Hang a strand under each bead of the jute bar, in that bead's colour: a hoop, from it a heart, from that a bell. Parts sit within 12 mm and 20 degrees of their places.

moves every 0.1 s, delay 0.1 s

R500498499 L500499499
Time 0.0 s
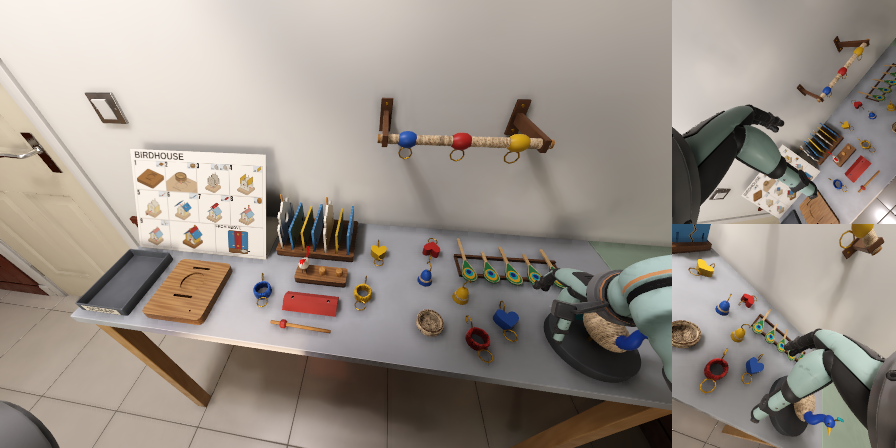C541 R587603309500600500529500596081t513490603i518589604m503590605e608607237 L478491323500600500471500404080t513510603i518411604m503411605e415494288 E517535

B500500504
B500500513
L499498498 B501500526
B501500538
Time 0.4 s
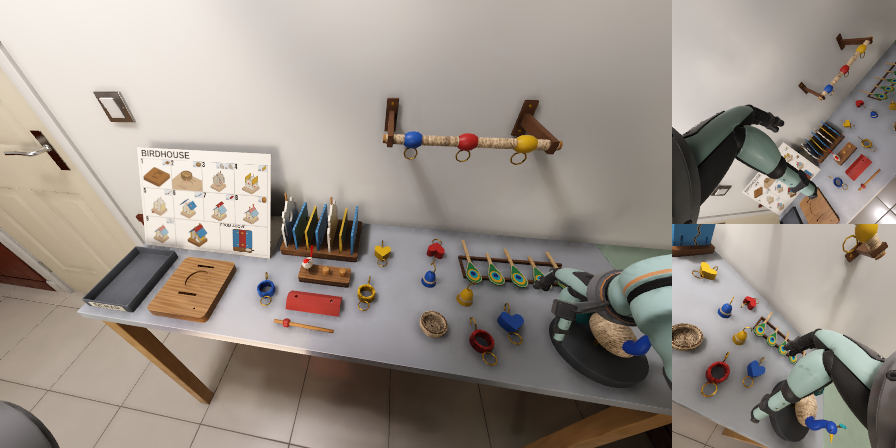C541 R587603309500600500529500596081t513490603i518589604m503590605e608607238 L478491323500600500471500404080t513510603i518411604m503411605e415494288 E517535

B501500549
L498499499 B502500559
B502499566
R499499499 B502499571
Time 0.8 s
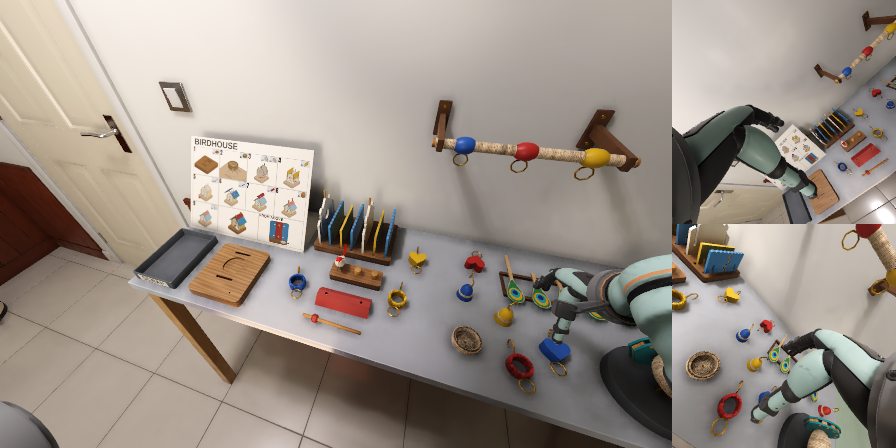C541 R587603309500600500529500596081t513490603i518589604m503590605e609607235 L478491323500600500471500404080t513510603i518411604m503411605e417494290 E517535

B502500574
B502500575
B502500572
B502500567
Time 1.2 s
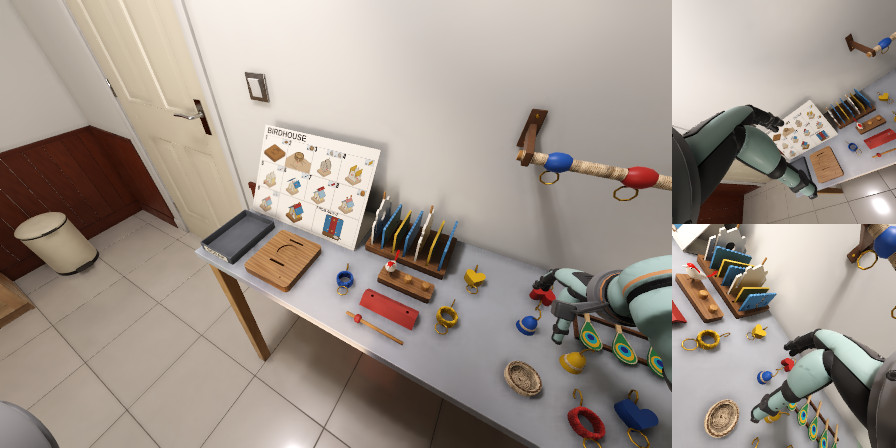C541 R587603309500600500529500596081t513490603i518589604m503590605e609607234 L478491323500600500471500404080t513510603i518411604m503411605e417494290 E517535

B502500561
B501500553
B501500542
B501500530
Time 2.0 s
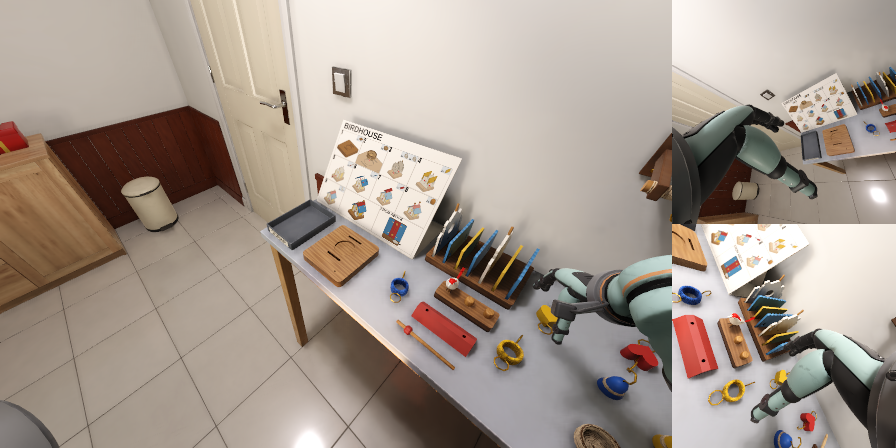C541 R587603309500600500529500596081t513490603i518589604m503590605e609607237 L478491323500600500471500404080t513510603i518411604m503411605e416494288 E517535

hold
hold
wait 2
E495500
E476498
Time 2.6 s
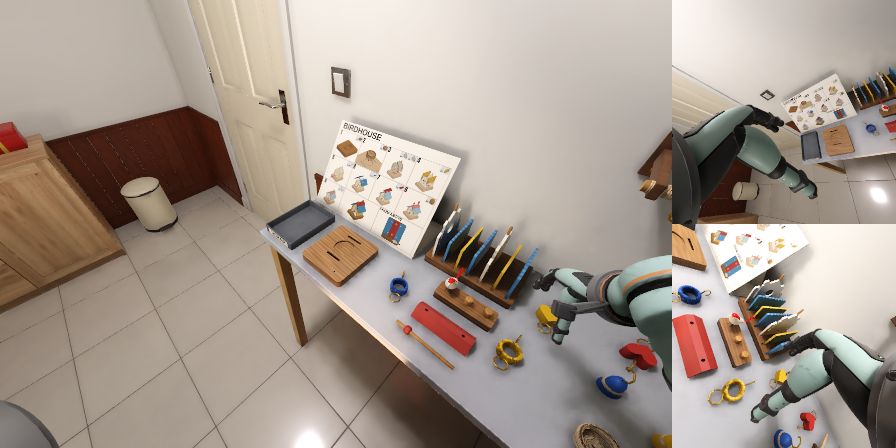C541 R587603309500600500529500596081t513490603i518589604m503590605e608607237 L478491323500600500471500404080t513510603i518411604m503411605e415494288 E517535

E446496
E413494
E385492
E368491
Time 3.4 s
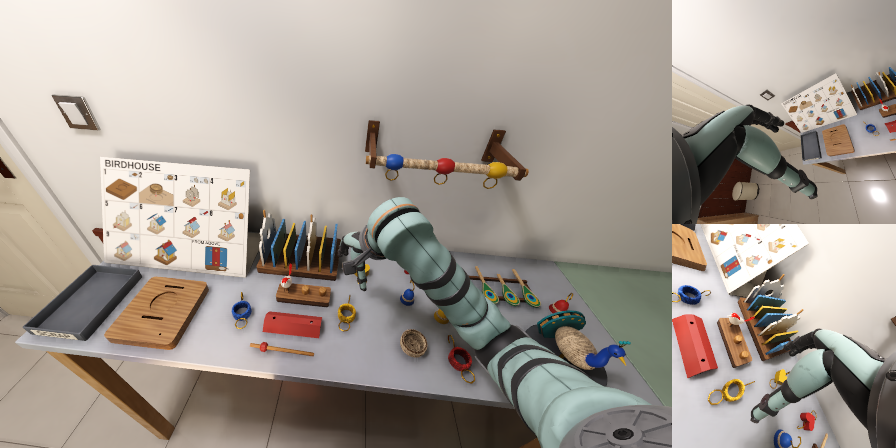C537 R506605344500600500454500589081t513490603i518589604m503590605e572608308 L418492279500600500546500411080t513510603i518411604m503411605e397496211 E473532

hold
hold
hold
hold
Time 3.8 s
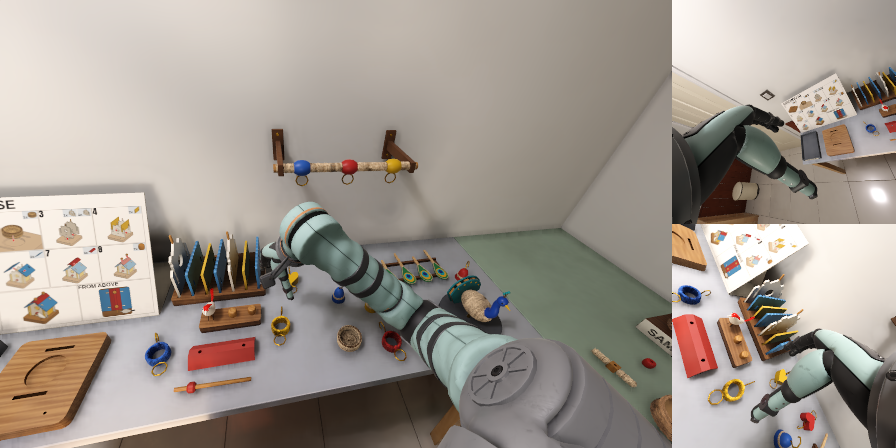C535 R478605342500600500434500575081t513490603i518589604m503590605e550609322 L408493258500600500566500425080t513510603i518411604m503411605e404496186 E459531

hold
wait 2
R503502503t500502501i500499501m500499500
R507507509t500511503i500493502m500496501
R513515516501502499500t500503501i500498501m500499500
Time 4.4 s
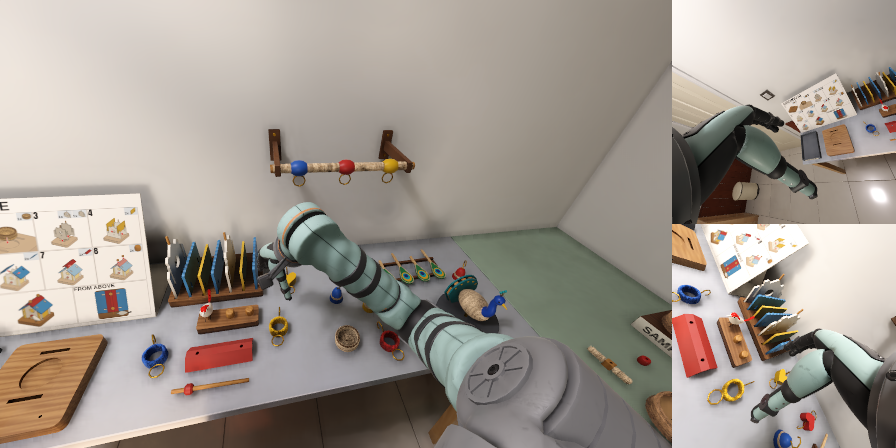C535 R478606343500600500434500575081t513490603i518589604m503589605e550609322 L408493257500600500566500425080t513510603i518411604m503411605e405496186 E459531

R518522521503505498500t500499500m500498500
R524526521507509497500t500496499
R529527517510514496500
R531524507513519495500
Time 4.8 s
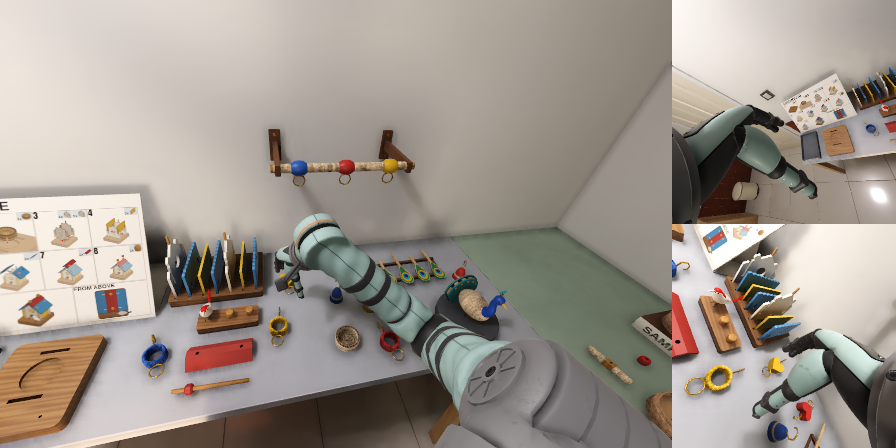C535 R485615351503600505440498580081t512493604i518585606m503587605e558614316 L408493257500600500566500425080t513510603i518411604m503411605e404496186 E459531

R532520497514522495500
R532515487513525496500
R533510480512526497500
R535506476509527498500
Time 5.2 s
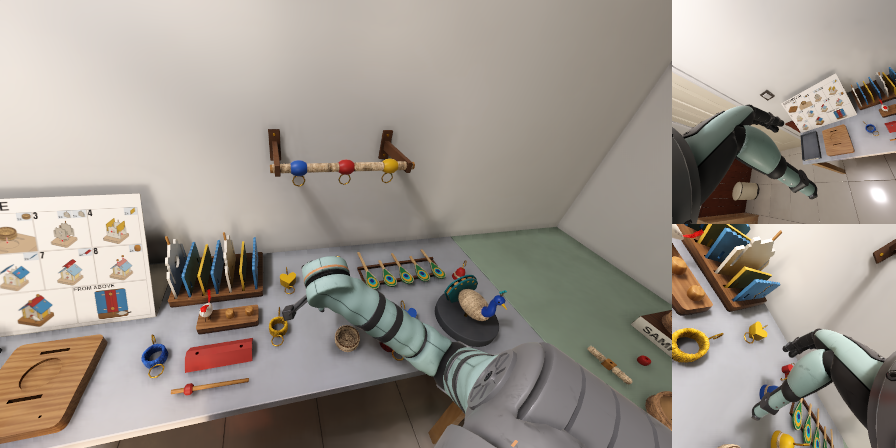C535 R498624353512597519463487592081t512492604i518586605m503587605e565620305 L408493257500600500566500425080t513510603i518411604m503411605e404496186 E459531

R536504475506528500500
R538503476502529501500
R539501479498529502500
R540500485494528503500
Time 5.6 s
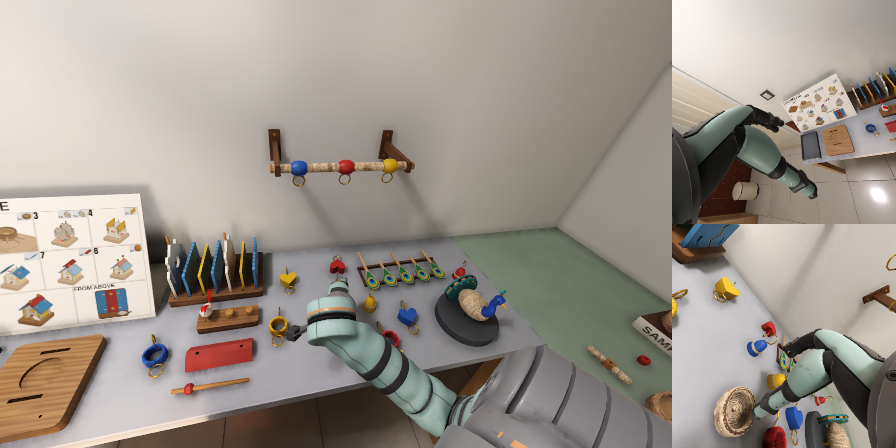C535 R516628342523595521508476597081t512492604i518586605m503587605e563630285 L408493257500600500566500425080t513510603i518411604m503411605e404496186 E459531

R541501492491527503500
R540504498489526502500
R536507503488523501500
R528511504490517501500
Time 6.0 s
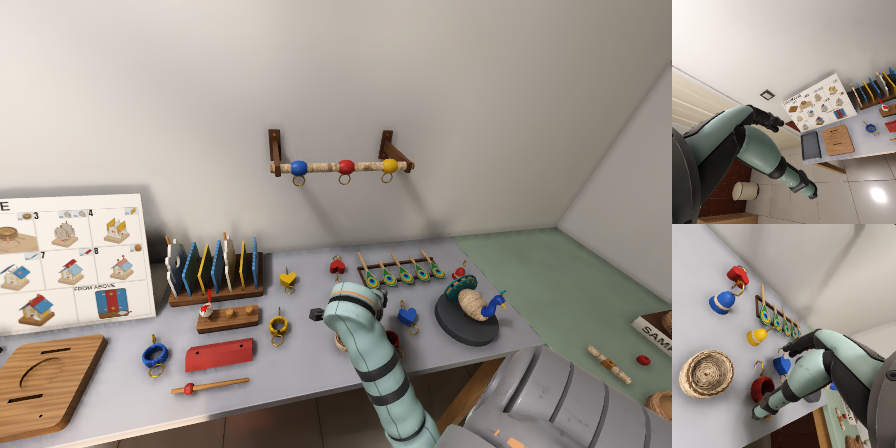C535 R534629338523597500547490588081t512492604i518586605m503587605e550634272 L408493258500600500566500425080t513510603i518411604m503411605e404496186 E459531

R520513503493512501500
R512511502496507500500
R505508500
R502504499
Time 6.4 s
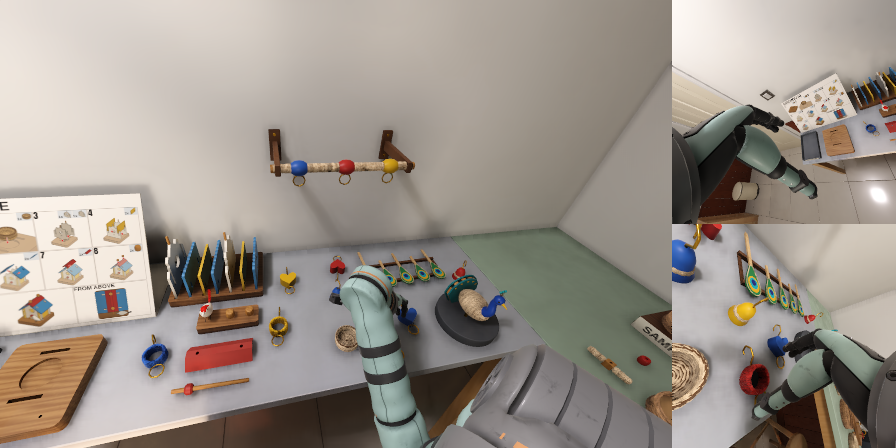C535 R543635339520597483563500578081t512492604i518586605m503587605e544634271 L408493257500600500566500425080t513510603i518411604m503411605e404496186 E459531

hold
hold
hold
hold
R501498499
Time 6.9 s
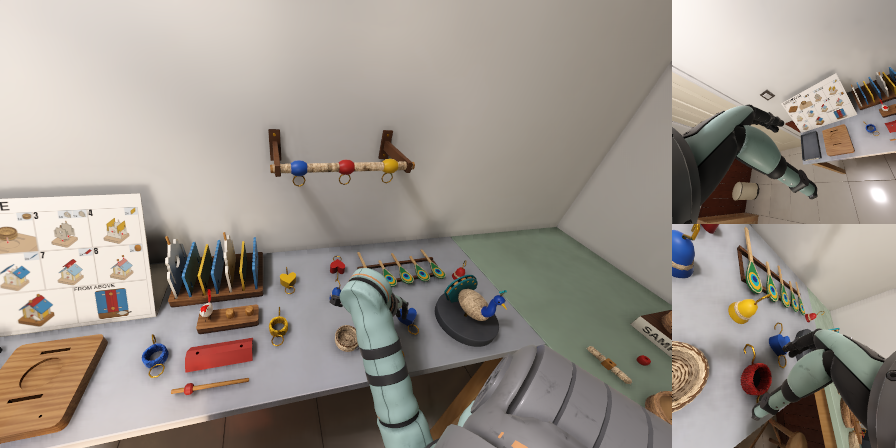C535 R543636339520597484563500577081t512492604i518586605m503587605e545634271 L408493257500600500566500425080t513510603i518411604m503411605e404496186 E459531

R501497499
hold
hold
hold
R501508499t500507501i500496500m500495500
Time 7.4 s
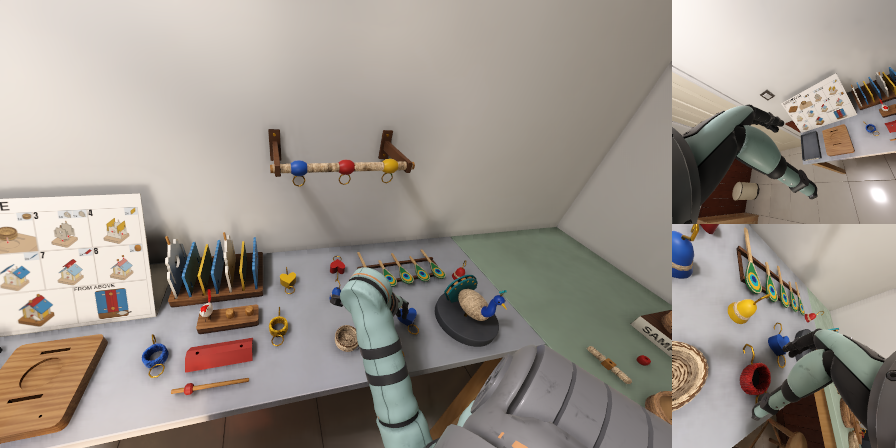C535 R543636339520597484563500577081t512492604i518586605m503587605e545634271 L408493257500600500566500425080t513510603i518411604m503411605e404496186 E459531

R502516498t500512501i500491500m500489500
R503520497t500512500i500491500m500488500
R503520497t500509500m500488500
R502515498t500508499i500493499m500488500e515499497
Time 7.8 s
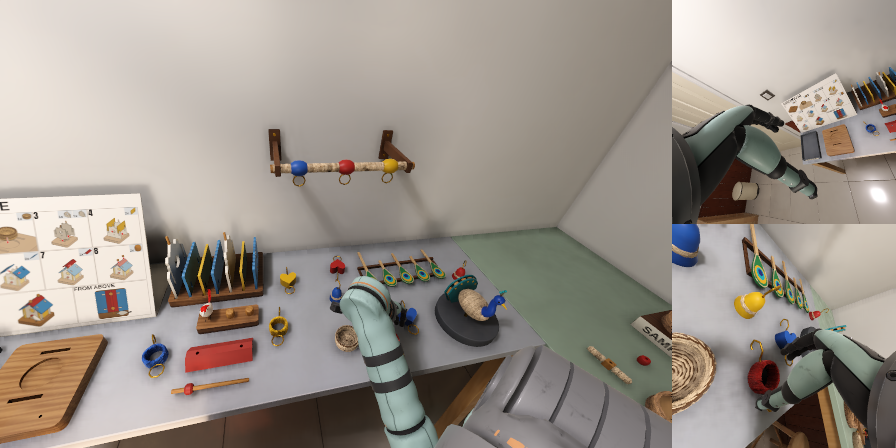C535 R544642338520597484563500577063t513502605i518577606m503578605e550634269 L408493257500600500566500425080t513510603i518411604m503411605e404496186 E459531

R501508499t500511500i500491500m500488500
R502503499i500490500m500495500
R501500499t500504500i500496500m500496500
Rt500497500i500495500m500499500
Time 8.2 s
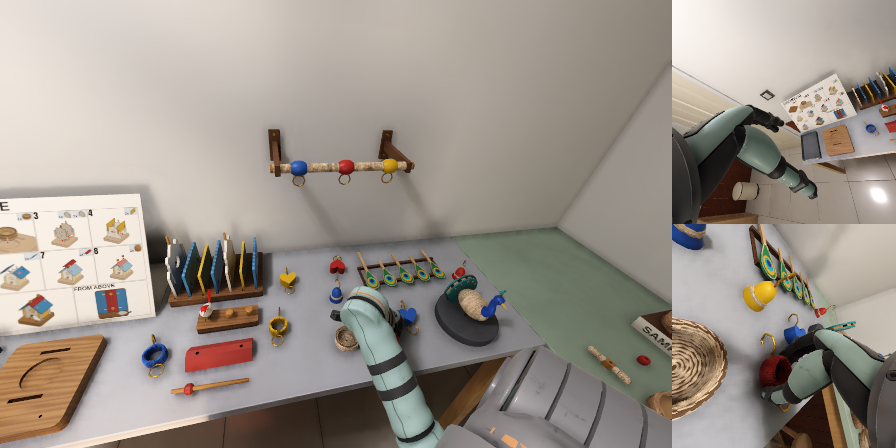C535 R544647338520597484563500577042t513512605i518568606m503565606e554634267 L408493257500600500566500425080t513510603i518411604m503411605e404496186 E459531

Rt500501499i500498499m500498499
Rt500507499i500495499m500497499
R500496500t501513498i500495499m500496499
R500492500t501511499
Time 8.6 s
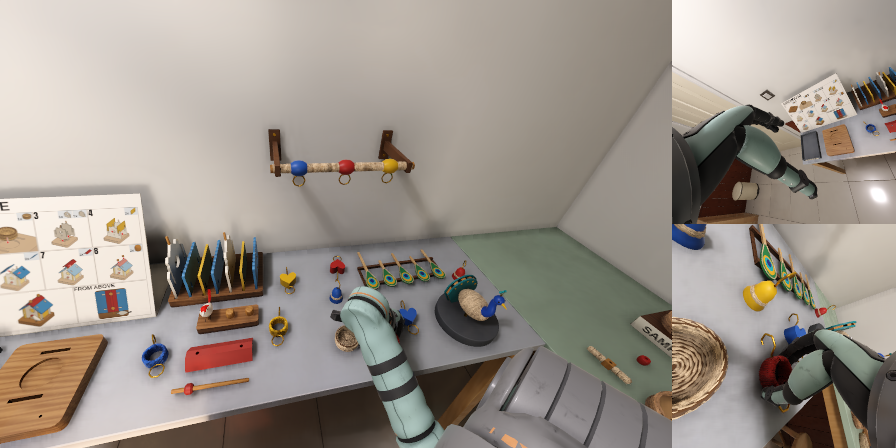C535 R544647338520597484563500577040t513512604i518565605m503564605e555634267 L408493257500600500566500425080t513510603i518411604m503411605e404496186 E459531

R500484501502501500500t501511499i500493499m500495499
R499476504504502501500m500494499
R496471510509503503500i500492499
R494470516515505505500e496499516
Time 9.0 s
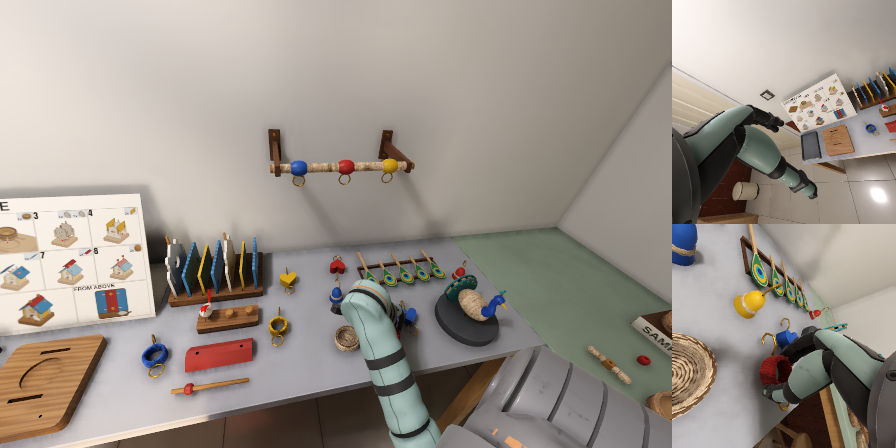C535 R544641339519597486564498576037t513514604i518564605m503564605e550634269 L408493257500600500566500425080t513510603i518411604m503411605e404496186 E459531

R492472520521507506500
R491474523525508507500
R489474523526508507500
R487474521527507507500
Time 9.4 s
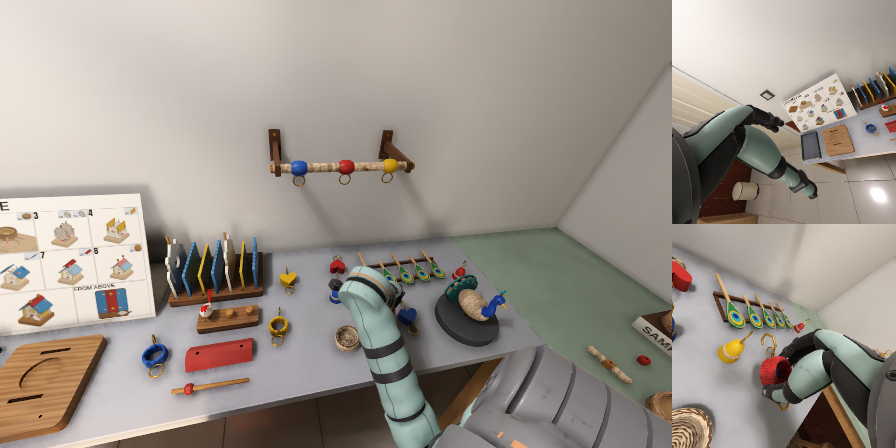C535 R540629349510598514572483567036t513514604i518563605m503562605e551633276 L408493257500600500566500425080t513510603i518411604m503411605e404496186 E459531

R484473519527506506500i499496499m500497499e513496516
R482471518527505506500t500508499e511495519
R481470516528504506500i500497500e507495518
R480470515528503506500t500507499e505495518
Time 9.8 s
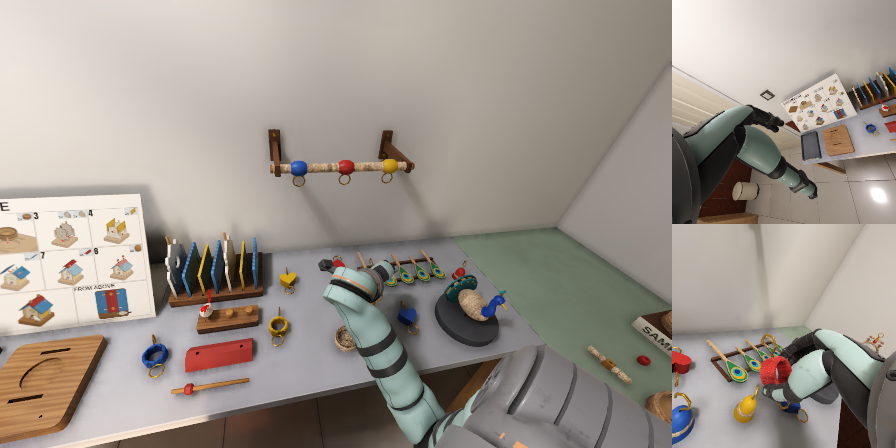C535 R532616359504585552581467549035t513515604i517562605m503562605e554632283 L408493257500600500566500425080t513510603i518411604m503411605e404496186 E459531

R480468513528502506500e504494520
R480466512528500506500t499506499m500498500e504493521
R481464513528498507500t499505499i500498499e504491522
R482464514527498507500t499504500e503489524
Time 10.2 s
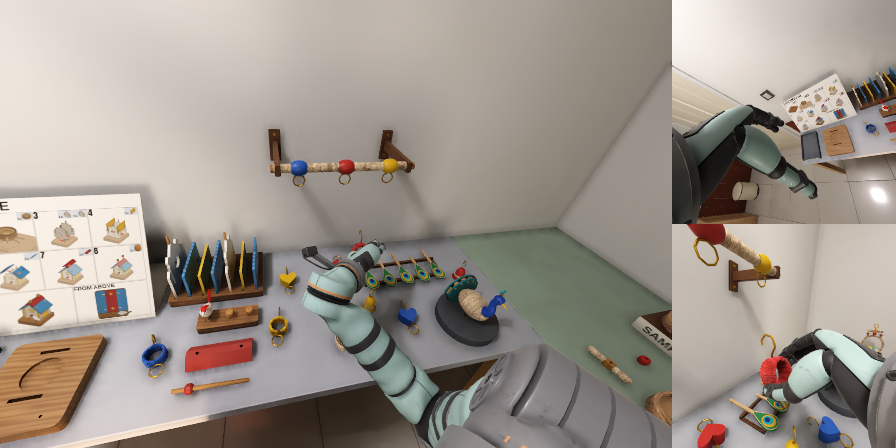C535 R523601366499556583586458529034t513515604i518562605m503562605e556629291 L408493257500600500566500425080t513510603i518411604m503411605e404496186 E459531

R485465515526497507500t500503500i500499500e502489524
R487468517524496507500e497493518
R490474518519497505500e492496511
R493481517513498504500t500505500i500497500m500497500e491496508
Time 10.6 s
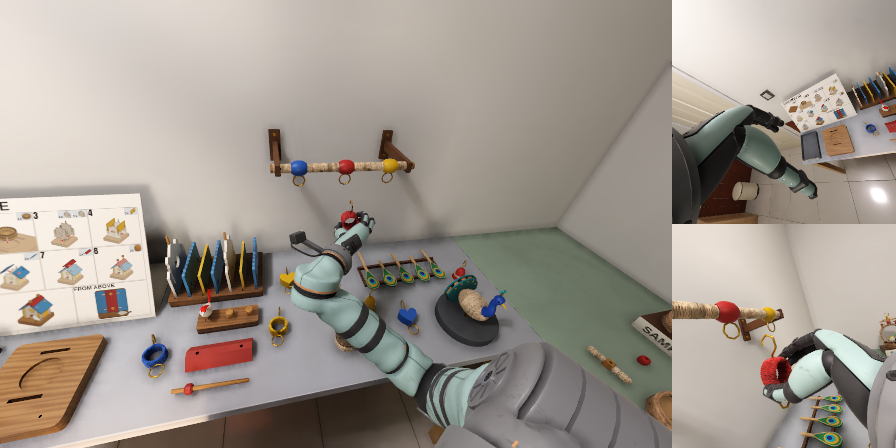C535 R515585374492520598589458516035t512515605i518563605m503562605e556625301 L408493257500600500566500425080t513510603i518411604m503411605e404496186 E459531

R496489512506498502500e495497506
R498495507502499500500t500503500i500498500
R500498503
Rt500502499i500499499
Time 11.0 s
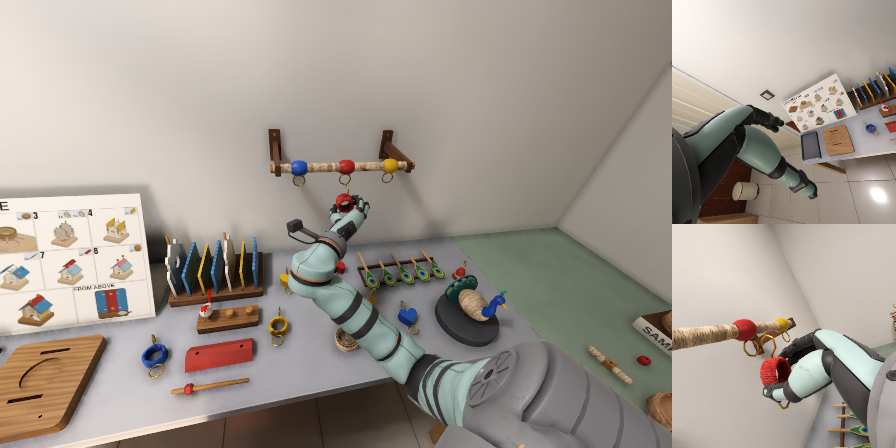C535 R512580380489507599590459513035t512515605i518562605m503562606e553624304 L408493257500600500566500425080t513510603i518411604m503411605e404496186 E459531

Rm500498499
hold
R500499500
R500499502t501507499i500498500
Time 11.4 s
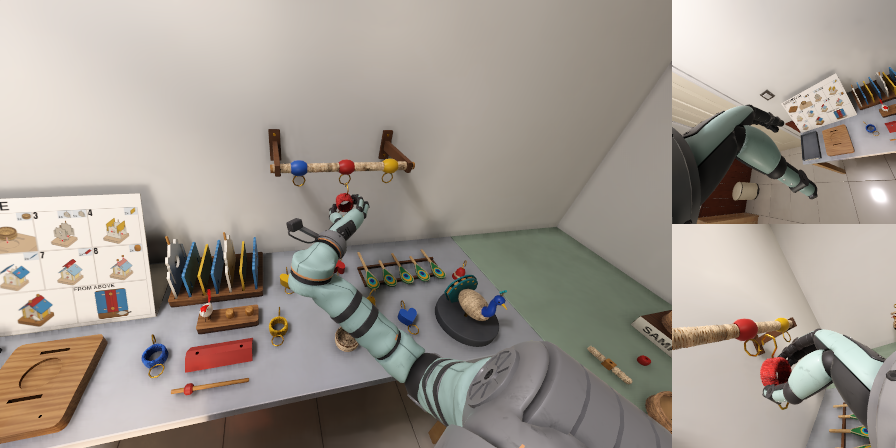C535 R512580380489507599590459513035t512514604i518562605m503561605e553623304 L408493257500600500566500425080t513510603i518411604m503411605e404496186 E459531

R500498505499501500500t501510499i500496500m500497499
R499498509498502500500t501510499
R498499512497502500500i500495500m501496499
R498500512496501499500t501507499i500496499
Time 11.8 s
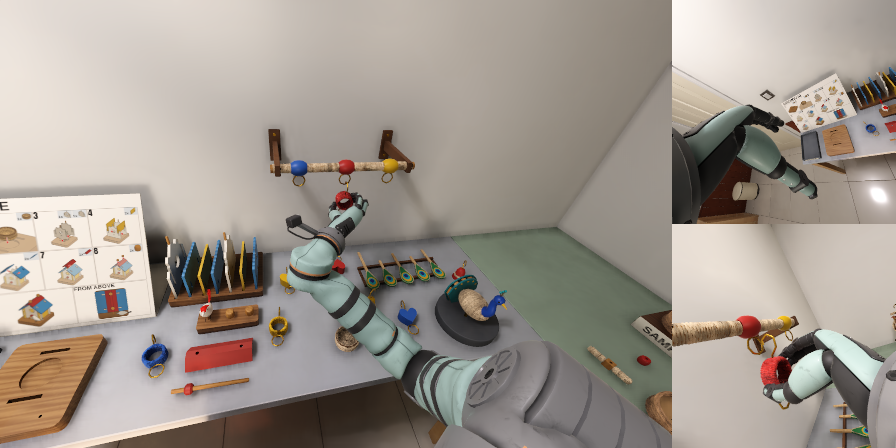C535 R512580383490509599591459512034t512515604i518562605m503562605e551623305 L408493257500600500566500425080t513510603i518411604m503411605e404496186 E459531

R499501508494500499500t500505500i500497500m500497500
R500503503491500499500t500503500i500498500
R501504499490500498500t500503500i500499500m500498500
R501503497492500498500t500502500
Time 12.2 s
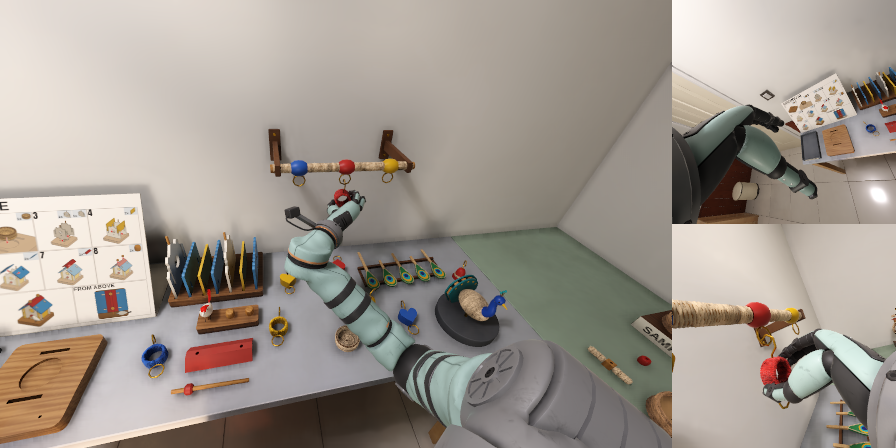C535 R511582387492519598590459515034t513515605i518562605m503561606e548622307 L408493257500600500566500425080t513510603i518411604m503411605e405496186 E459531

R501501497495500498500
R501500498497500499500i499500500
R501499499499500500500t500502500
hold
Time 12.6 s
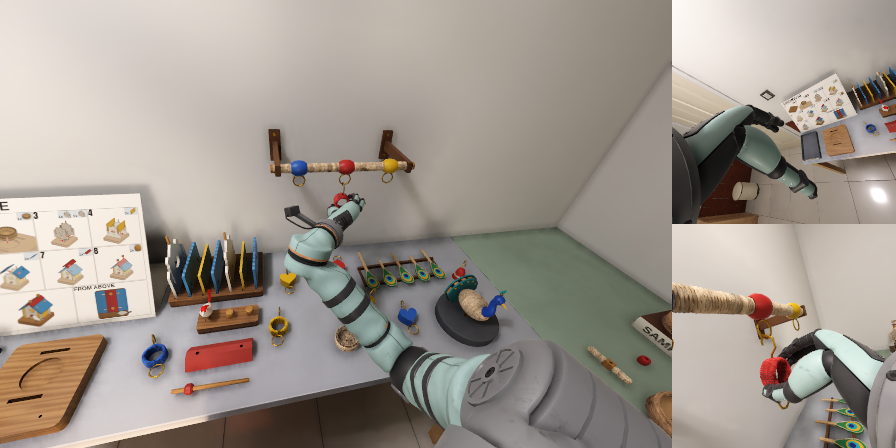C535 R511583386492527596589458519035t513514605i518562605m504561606e546622306 L408493257500600500566500425080t513510603i518411604m503411605e404496186 E459531

hold
Ri501500500
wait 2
R501498498m500499500e502498502
Rt500502500i500499500
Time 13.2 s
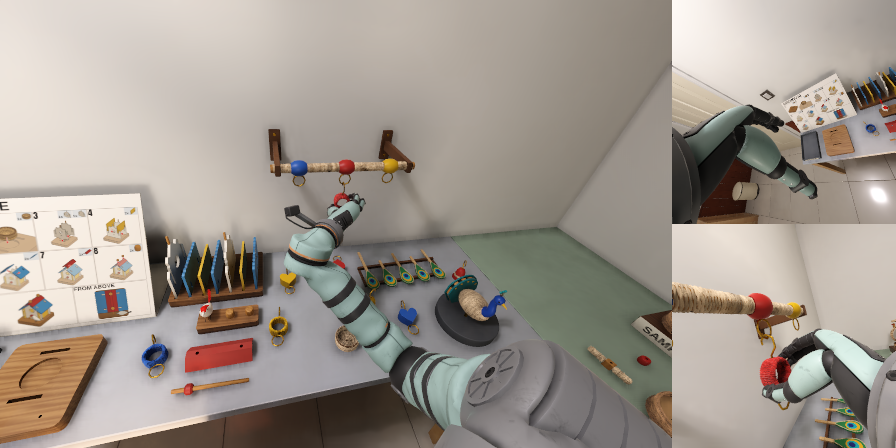C535 R511584386492528596589459519036t512514605i518563606m504561606e546622306 L408493257500600500566500425080t513510603i518411604m503411605e404496186 E459531

hold
hold
R501500500t500501500m500499500
Rt500501500i500501500m500499500
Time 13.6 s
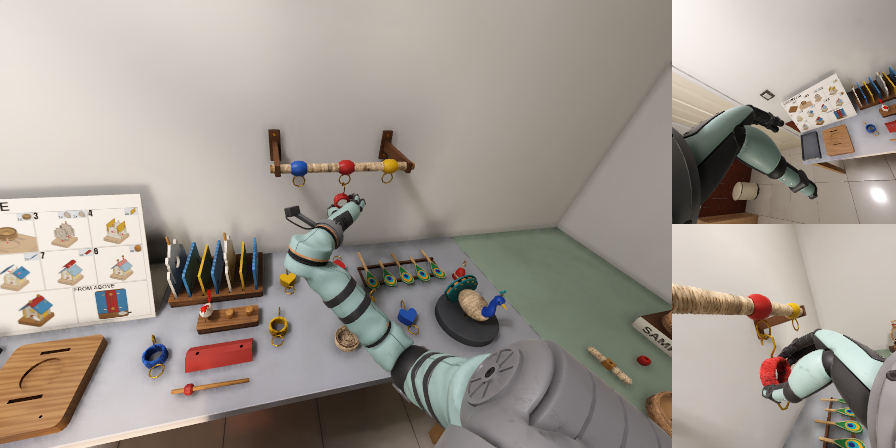C535 R511584386492527596589459519036t512513605i518562606m504562606e547622307 L408493257500600500566500425080t513510603i518411604m503411605e404496186 E459531

R500500499t500499500m500501500
Rt500498500i500502500m500502500
Rt500497500i500503500m500503500
R501498499t500497500i500504500m500503500
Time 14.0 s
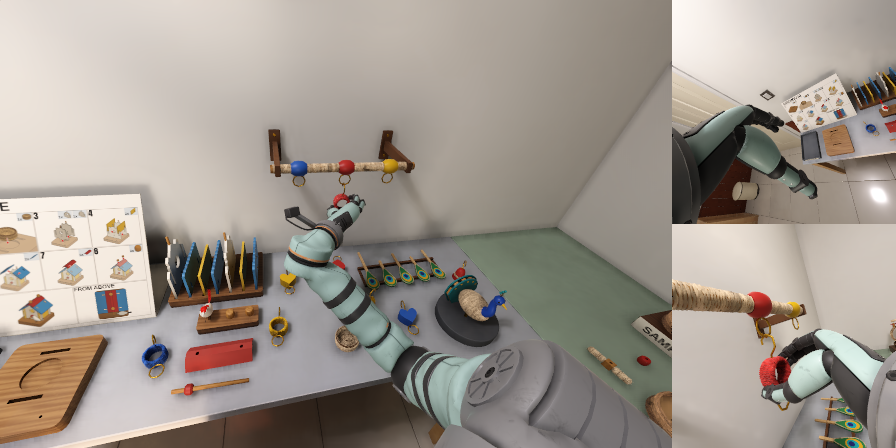C535 R511584386492527596589459519039t512512605i518564606m504563606e547622306 L408493257500600500566500425080t513510603i518411604m503411605e404496186 E459531

Rt500493500i500508500m500509500
Rt500493500i500508500m500510500
Rt500495499m500508499
hold
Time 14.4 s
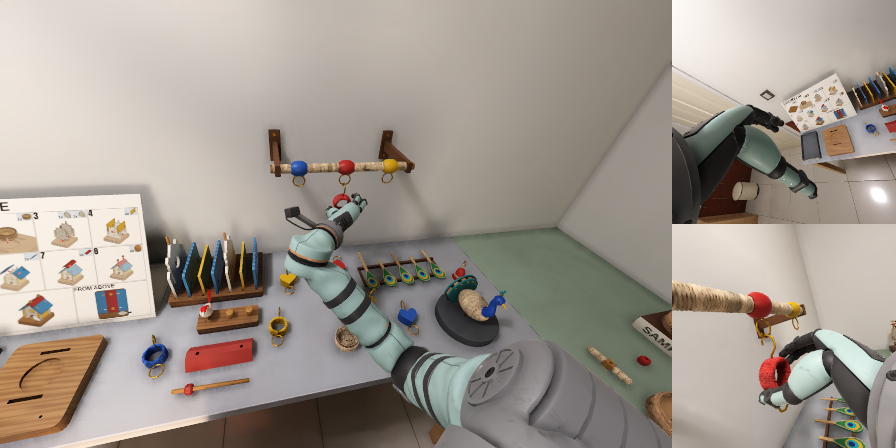C535 R511584386492527596589459519054t512506605i518572606m503572606e547622306 L408493257500600500566500425080t513510603i518411604m503411605e404496186 E459531

hold
R501499495t500495500i500505500m500505500
R502499491t500490500i500511500m500510500
R502500486498500501500t500487499i500513499m500513500
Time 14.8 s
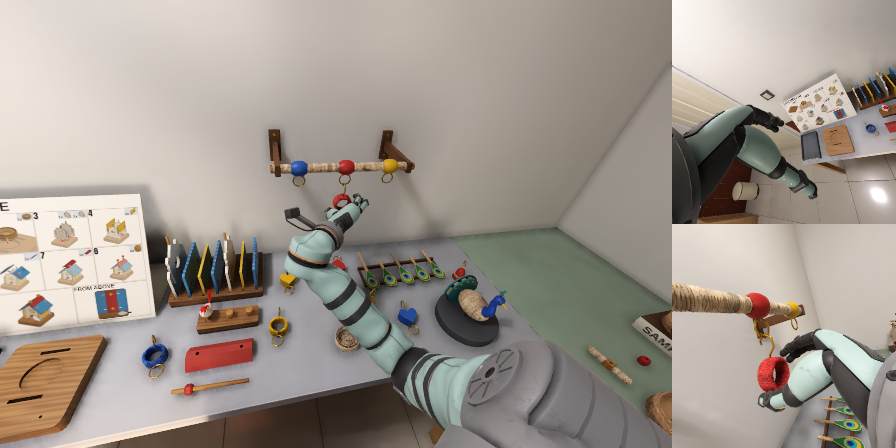C535 R512584385492528596589459519061t512502604i518576606m503576605e547623306 L408493257500600500566500425080t513510603i518411604m503411605e404496186 E459531

R502504482496501501500
R504513486491502502500
R505522494484503503500e485506488
R505532502478505505500e476504491
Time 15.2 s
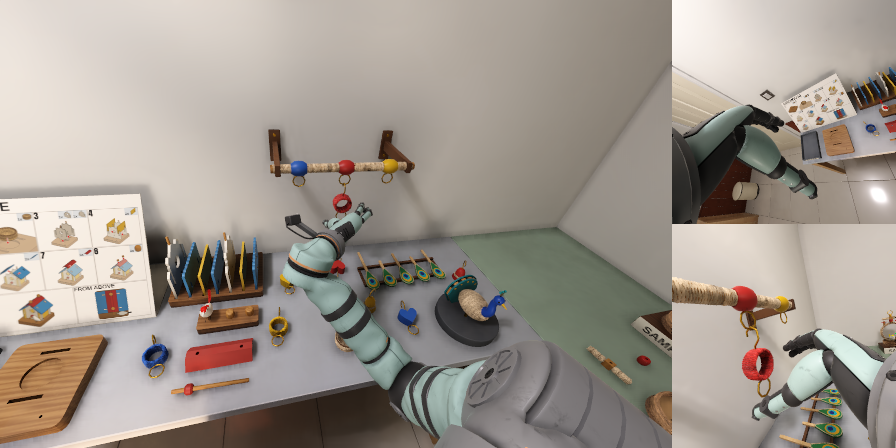C535 R513589379493538592590463522081t512491603i518587605m503588605e545626301 L408493257500600500566500425080t513510603i518411604m503411605e404496186 E459531

R505538507475507505500e469501492
R505539509474509505500e464497495
R504538509473510506500e462492500
R502536511473511506500e461486508
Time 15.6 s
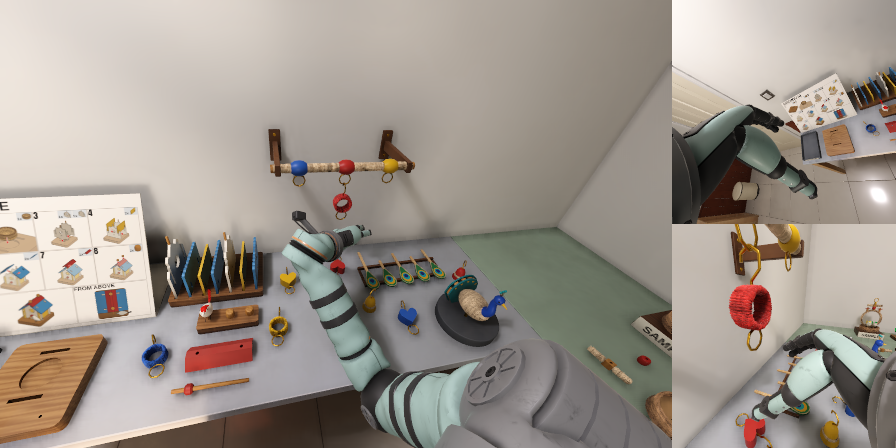C535 R515607382498569572595479522081t512491603i518587605m503588605e533626297 L408493257500600500566500425080t513510603i518411604m503411605e405496186 E459531

R500532514475512506500e462480515
R499532518476512506500e467474522
R498531522478511506500e474470528
R497529520483509505500e484473528
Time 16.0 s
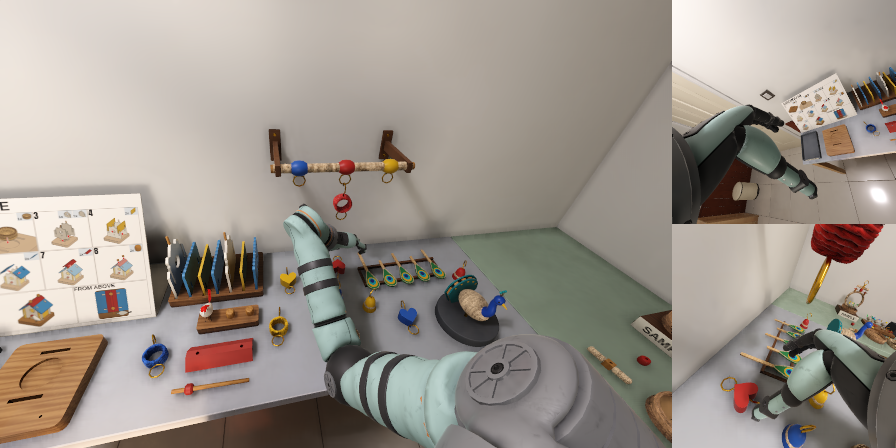C535 R515624389501591541599495510081t512491603i518587605m503588605e517618303 L408493257500600500566500425080t513510603i518411604m503411605e405496186 E459531

R498526516488506503500
R500518510494503502500
R501510504
R501504501
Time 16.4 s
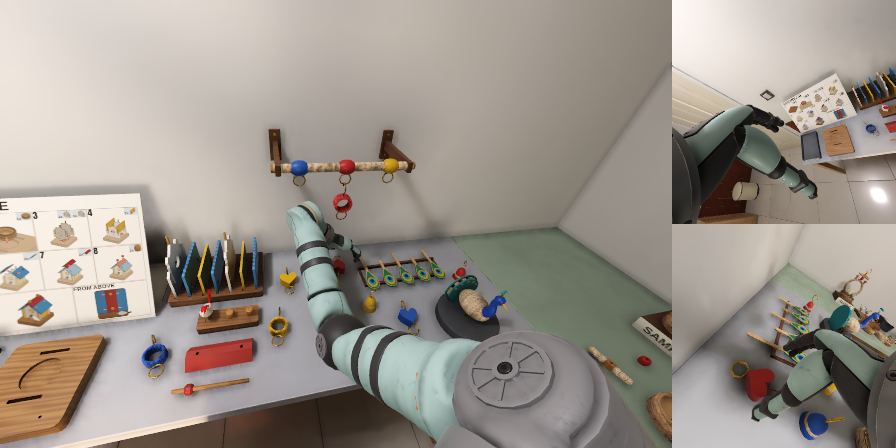C535 R514635394500597526600500502081t512491603i518587605m503588605e513609312 L408493257500600500566500425080t513510603i518411604m503411605e405496185 E459531

hold
hold
R501498499500501500500
hold
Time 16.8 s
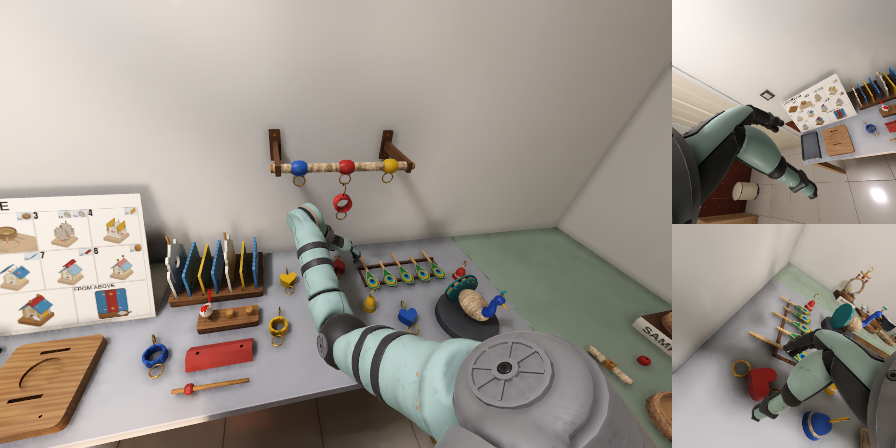C535 R514636394500597526600500502081t512491603i518587605m503588605e514609313 L408493257500600500566500425080t513510603i518411604m503411605e405496186 E459531

hold
hold
R501507500t500507501i500495501m500497500
R501516501t500513501i500489501m500492500
R501520501t500516501i500486500m500488500
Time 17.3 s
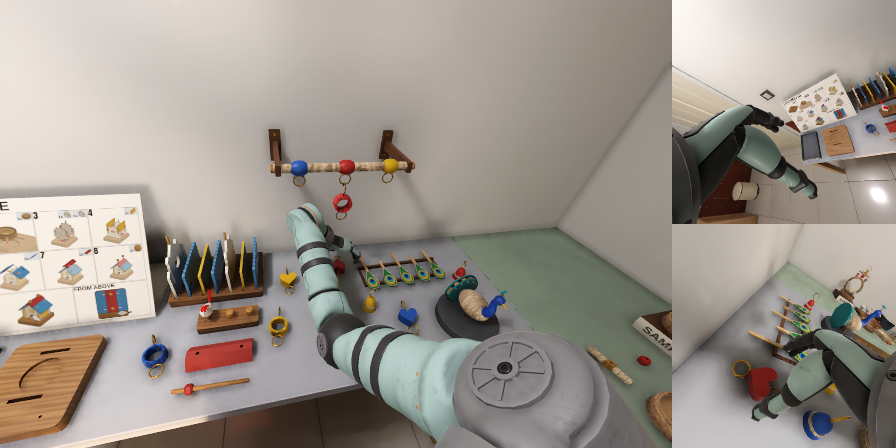C535 R514636394500597526600500501081t512491603i518587605m503588605e514609313 L408493257500600500566500425080t513510603i518411604m503411605e405496185 E459531

R500519501t500513500i500489500m500488500
R500514501t500513500i500490500m500488500
R501508501t500507500i500488500m500488500
R501503500t500507500m500488500
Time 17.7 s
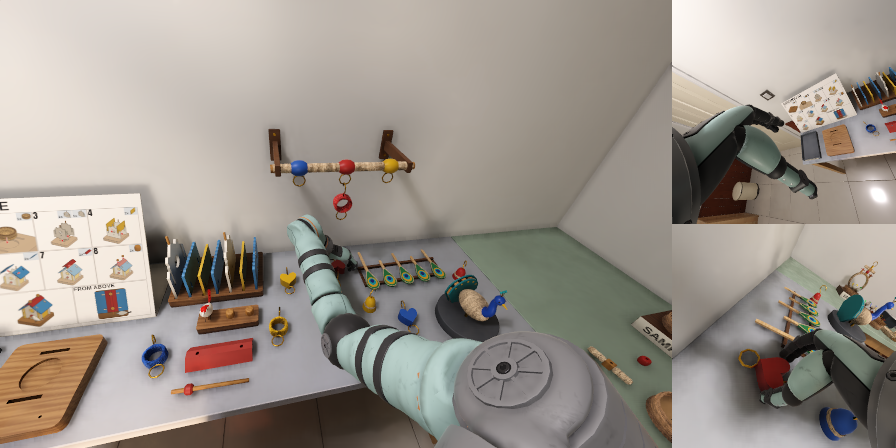C535 R514646395500597526600500501051t512509604i518571606m503574605e516609313 L408493257500600500566500425080t513510603i518411604m503411605e405496185 E459531

Rt500505500i500495500m500495500
Rt501500500i500499500m500500499
Rt501504499i499497499m500500499
Rt501509499i499494499m500498499
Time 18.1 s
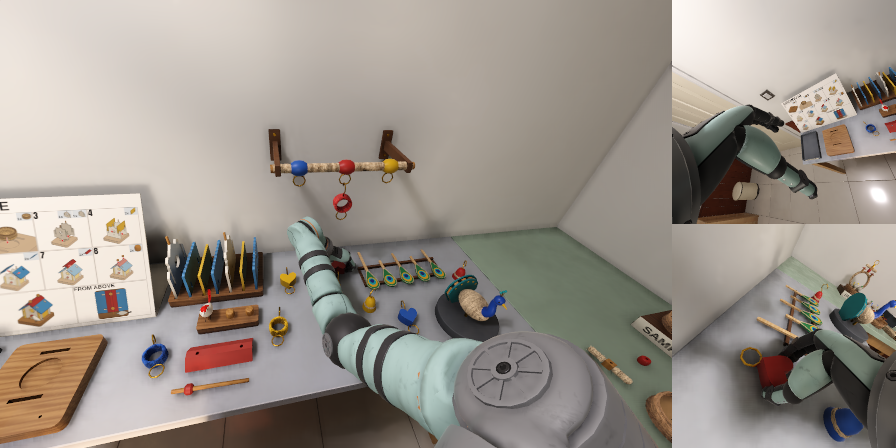C535 R514647396500597526600500501042t513511605i518565606m503566605e516609313 L408493257500600500566500425080t513510603i518411604m503411605e405496186 E459531

R501495499t500512499i499492499m500496500
R501491499
R500485498500499499500i500491499m500496500
R500481498500497497500
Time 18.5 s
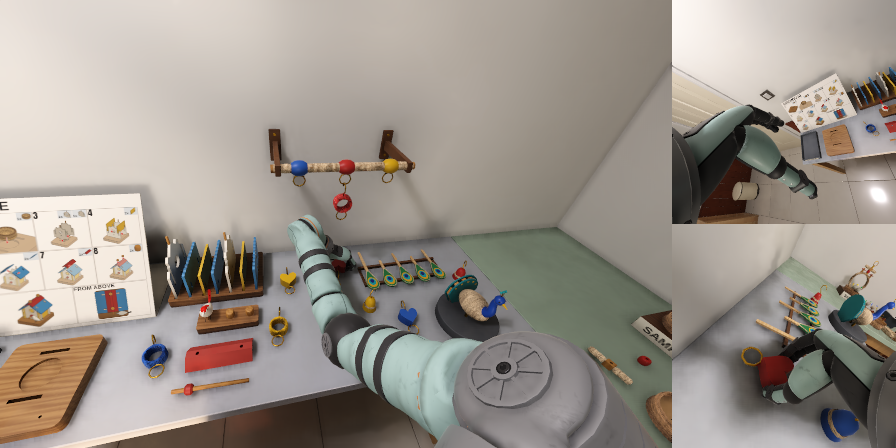C535 R514645395500597526600500502040t512513605i518564606m503566605e516609313 L408493257500600500566500425080t513510603i518411604m503411605e405496185 E459531

R499481497499493492500
R499484496499489487500t501512498
R499488495499485483500e510509496
R499492493499482480500e516513494
